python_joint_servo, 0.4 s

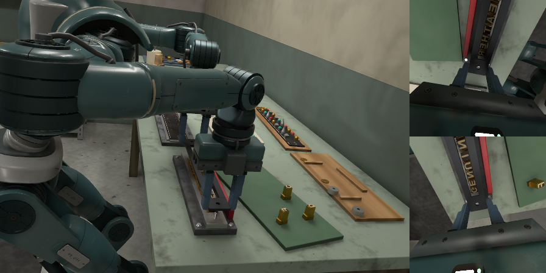R joints 77 114 -78 137 -86 86 -57, 230 -420 864, 0 0 -100, 98 -17 0, 40. L joints 90 -12 -88 95 -90 92 7, 278 -147 866, -1 0 -100, -99 17 1, 40. Torso joints 289. Base. Camera -49 -905 1201, 40 84 -36, 92 -37 14
right.servo_j([1.344, 1.983, -1.367, 2.384, -1.508, 1.503, -0.989])
right.gripper.move(0.040)
left.servo_j([1.566, -0.209, -1.534, 1.664, -1.566, 1.610, 0.129])
left.gripper.move(0.040)
torso.move(0.289)
base.move(0.000, 0.000, 0.000)

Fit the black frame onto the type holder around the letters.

right.servo_j([1.284, 1.803, -1.328, 2.223, -1.407, 1.692, -0.967])
right.gripper.move(0.030)
left.servo_j([1.492, -0.211, -1.504, 1.492, -1.421, 1.657, -0.028])
left.gripper.move(0.030)
